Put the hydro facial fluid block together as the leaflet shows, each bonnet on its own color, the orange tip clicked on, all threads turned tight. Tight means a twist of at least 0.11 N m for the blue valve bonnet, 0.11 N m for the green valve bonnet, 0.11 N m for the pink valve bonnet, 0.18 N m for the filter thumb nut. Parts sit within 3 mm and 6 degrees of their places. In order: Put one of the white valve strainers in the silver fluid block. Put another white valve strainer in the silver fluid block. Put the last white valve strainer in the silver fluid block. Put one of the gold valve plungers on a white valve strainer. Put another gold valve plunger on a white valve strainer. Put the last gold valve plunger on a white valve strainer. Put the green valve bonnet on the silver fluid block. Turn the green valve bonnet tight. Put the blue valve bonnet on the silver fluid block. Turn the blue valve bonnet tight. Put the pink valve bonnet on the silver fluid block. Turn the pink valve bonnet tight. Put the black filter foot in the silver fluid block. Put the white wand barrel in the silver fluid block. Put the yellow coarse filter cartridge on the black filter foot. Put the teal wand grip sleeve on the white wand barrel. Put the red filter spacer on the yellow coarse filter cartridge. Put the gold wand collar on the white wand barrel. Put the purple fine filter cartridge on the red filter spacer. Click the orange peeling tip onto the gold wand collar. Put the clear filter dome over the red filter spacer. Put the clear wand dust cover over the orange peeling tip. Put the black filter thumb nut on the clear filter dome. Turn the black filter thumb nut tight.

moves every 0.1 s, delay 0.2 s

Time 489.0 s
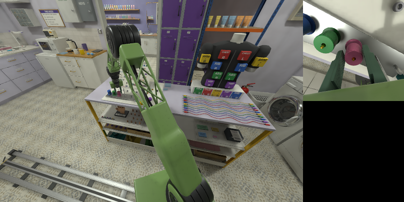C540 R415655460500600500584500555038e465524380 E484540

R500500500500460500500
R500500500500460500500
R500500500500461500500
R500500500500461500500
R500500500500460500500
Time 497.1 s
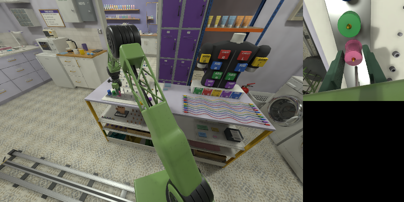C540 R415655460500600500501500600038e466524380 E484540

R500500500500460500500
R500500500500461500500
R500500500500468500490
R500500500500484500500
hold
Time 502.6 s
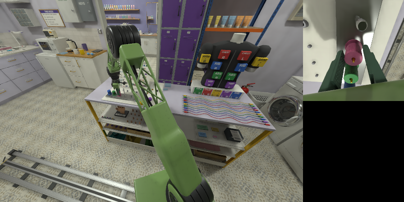C540 R415655460500600500520500402038e465524380 E484540

R500500500500461500500
R500500500500460500500
R500500500500460500500
R500500500500461500500
R500500500500461499500
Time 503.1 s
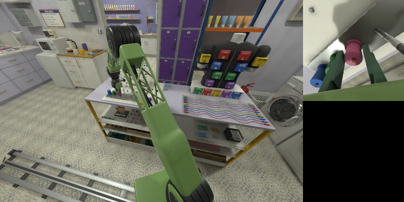C540 R415655460500600500583500444038e466524381 E484540

R500500500500460499500
R500500500500460500500
R500500500500461500500
R500500500500461500500
R500500500500460500500
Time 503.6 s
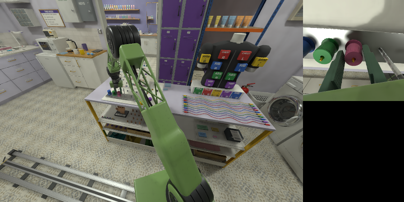C540 R415655460500600500599500517038e465524381 E484540

R500500500500460500500
R500500500500461500500
R500500500500461500500
R500500500500460500500
R500500500500460500500
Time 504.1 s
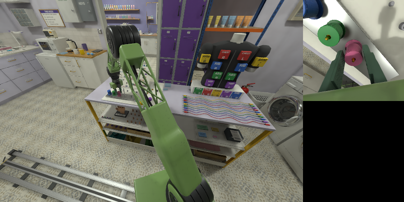C540 R415655460500600500560500580038e465524380 E484540

R500500500500461500500
R500500500500461500500
R500500500500460500500
R500500500500460500500
R500500500501461500500
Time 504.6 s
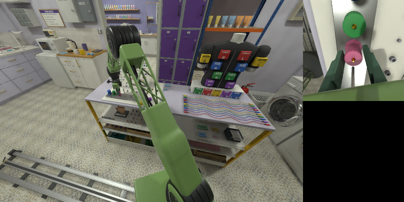C540 R415655460500600500488500599038e466524381 E484540

R500500500501461500500
R500500500500467499487
R500500500500482499500
R500500500500495500500
hold
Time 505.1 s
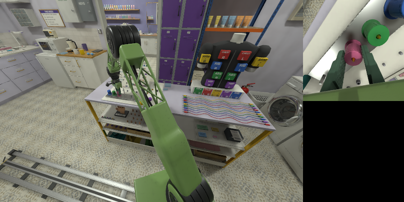C540 R415655460500600500428500569032e465524380 E484540

R500500500500507500500
R500500500500522500493
R500500500500534500504
R500500500500539500500
R500500500500539501500
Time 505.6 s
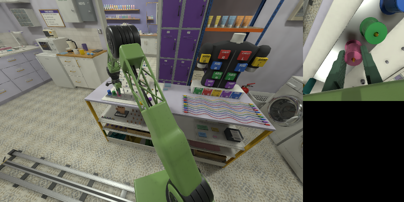C540 R415655460500600500444500583031e465524380 E484540

R500500500500539501500
R500500500500539500500
R500500500500539500500
R500500500500539500500
R500500500500539500500
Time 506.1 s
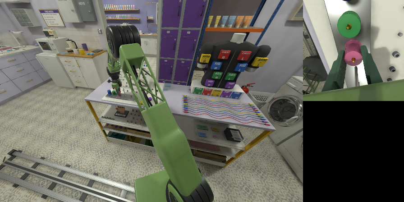C540 R415655460500600500516500599031e465524381 E484540

R500500500500539500500
R500500500500540500500
R500500500500540500500
R500500500500539500500
R500500500500539500500
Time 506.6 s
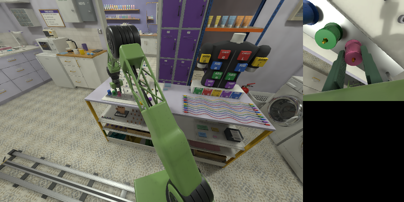C540 R415655460500600500580500560031e465524381 E484540

R500500500500539500500
R500500500500539500500
R500500500500539500500
R500500500500539500500
R500500500501539500500
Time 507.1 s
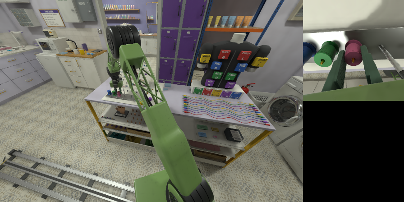C540 R415655460500600500599500489031e465524381 E484540

R500500500501539500500
R500500500500539501500
R500500500500539501500
R500500500500539500500
R500500500500539500500
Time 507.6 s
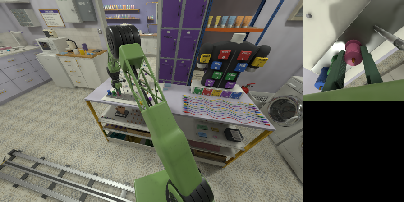C540 R415655460500600500565500424031e465524381 E484540

R500500500500540500500
R500500500500540500500
R500500500500540500500
R500500500500537500500
R500500500500530500500
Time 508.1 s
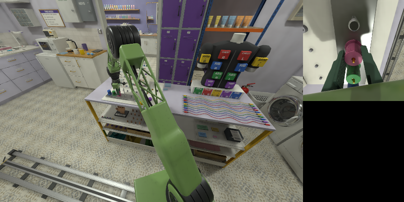C540 R415655460500600500496500400032e465524381 E484540

R500500500501520500500
R500500500500510500500
hold
hold
R500500500500509500500
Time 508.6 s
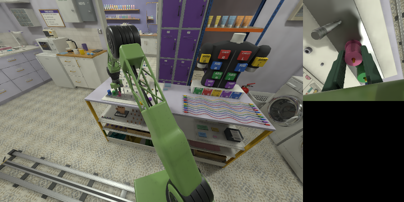C540 R415655460500600500458500409031e465524381 E484540

R500500500500516500500
R500500500500512500500
hold
hold
R500500500500509500500
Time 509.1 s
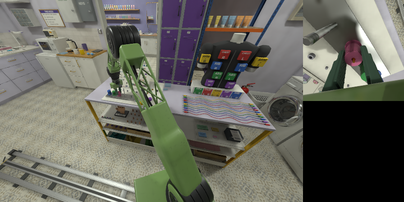C540 R415655460500600500444500417031e465524381 E484540

R500500500500516500500
R500500500501512500500
hold
R500500500500502500500
R500500500500502500500
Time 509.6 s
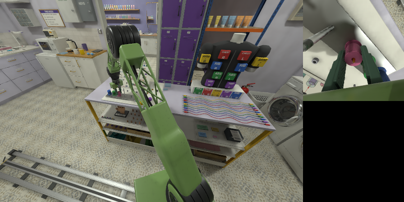C540 R415655460500600500433500426031e465524381 E484540

R500500500500502500510
R500500500500501500509
R500500500500501500500
hold
R500499500
R500493500
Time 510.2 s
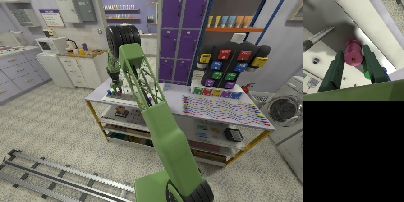C540 R415655460500600500432500427040e465524381 E484540

R500485500
R500473500
R502463499
R510462496
R520469493500500500524
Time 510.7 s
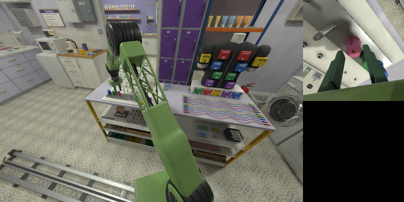C540 R415647460500600500432500427040e467521378 E484540

R532482490501496502500
R541493485502492503500
R547500483502491503500
R549503483502492502500
R549504483501493502500
